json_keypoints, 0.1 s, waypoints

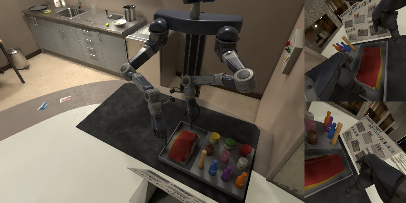R 587 11 139, 4 10 -99, 82 56 9, 70, tips 15 -12 123, 15 101 125, 6 44 74, -10 40 66, -22 40 59. L 434 110 139, 11 0 -99, -84 -54 -9, 72, tips 15 13 123, 15 -106 124, 6 -44 74, -10 -40 66, -22 -39 60. Base. Camera 1199 239 989, -67 -31 -67, -39 92 -4
{"right": {"points": [582.2, -2.1, 258.7, 550.3, -14.5, 135.3, 624.2, 35.6, 143.7], "thumb": [15.0, -12.2, 123.0], "index": [15.1, 101.4, 125.1], "middle": [6.4, 43.6, 73.9], "ring": [-9.8, 40.0, 66.2], "little": [-21.5, 39.5, 59.1]}, "left": {"points": [420.8, 109.9, 257.8, 395.1, 85.5, 134.2, 472.6, 135.0, 142.8], "thumb": [14.9, 12.5, 122.7], "index": [14.8, -105.7, 123.5], "middle": [6.5, -44.1, 74.4], "ring": [-9.9, -40.3, 66.2], "little": [-21.6, -38.9, 59.9]}, "base": [0.0, 0.0, 0.000]}

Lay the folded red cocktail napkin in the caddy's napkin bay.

{"right": {"points": [568.6, -32.1, 268.5, 533.6, -42.4, 145.7, 612.1, 0.3, 152.5], "thumb": [14.9, -11.4, 123.1], "index": [15.0, 104.5, 124.1], "middle": [6.4, 43.5, 73.3], "ring": [-9.8, 40.1, 66.4], "little": [-21.2, 39.6, 58.3]}, "left": {"points": [418.8, 110.9, 267.8, 389.8, 87.1, 145.0, 471.1, 128.8, 151.9], "thumb": [15.0, 12.0, 122.6], "index": [14.8, -105.7, 123.4], "middle": [6.5, -44.0, 74.4], "ring": [-9.9, -40.3, 65.8], "little": [-21.2, -39.3, 59.7]}, "base": [0.4, 0.6, 0.000]}
